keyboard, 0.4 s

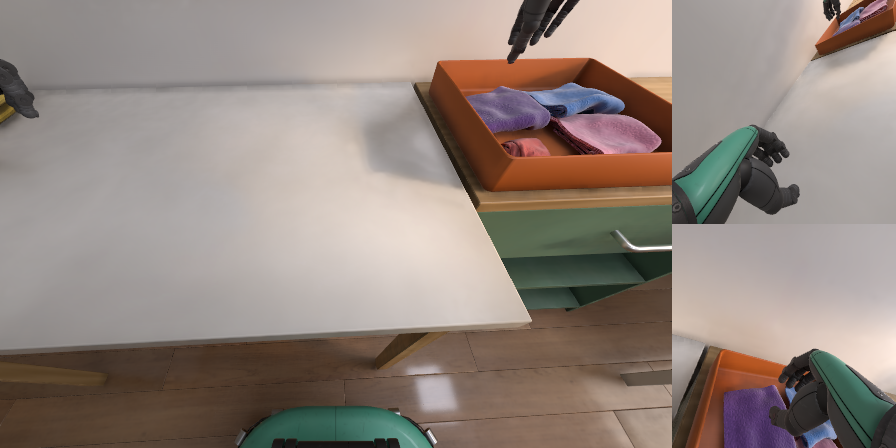R 317 153 502, 9 98 20, 39 -22 89, 35, tips 15 22 124, 21 72 125, 4 72 125, -13 73 121, -27 75 109. L -404 156 269, 9 99 12, -52 15 -84, 40, tips 15 -20 124, 21 -74 125, 4 -74 125, -13 -75 122, -28 -77 109. Base. Head 0 32. Camera 1084, 0 81 59, 100 0 0

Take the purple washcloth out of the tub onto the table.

R> a12 f20 w12 k3 q11 j1 x1 thumb 0 -1 0 index 0 -1 0 middle 0 -1 0
